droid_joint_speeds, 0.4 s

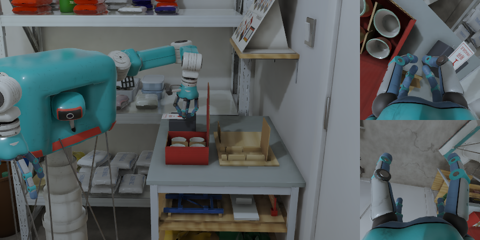R joints 50 87 -29 108 -83 103 125, 408 -436 173, 0 0 -100, 0 100 0, 126, tips 0 -73 123, 72 0 123, 0 72 123, -72 0 123. L joints 55 88 -44 127 -77 98 -102, 324 364 123, -17 4 -99, -90 -40 14, 18, tips 0 15 123, 15 0 123, 0 -16 123, -16 0 123. Torso joints 351. Base. Camera 1211 -907 608, -55 77 -31, 81 58 0

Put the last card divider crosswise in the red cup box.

[0.00, 0.00, 0.00, 0.00, 0.00, 0.00, 0.00, 0.00, 0.000, 0.000, 0.000, 0.000, 0.000, 0.000, 0.000, 0.000, 0.000, 0.000, 0.000, 0.000, -0.09, 0.43, 0.01, -0.28, 0.08, 0.10, 0.58, 0.85, 0.000, 0.003, 0.000, 0.000, 0.000, 0.000, 0.000, -0.003, 0.000, -0.003, 0.000, 0.000, 0.000, 0.000, 0.000, 0.000]
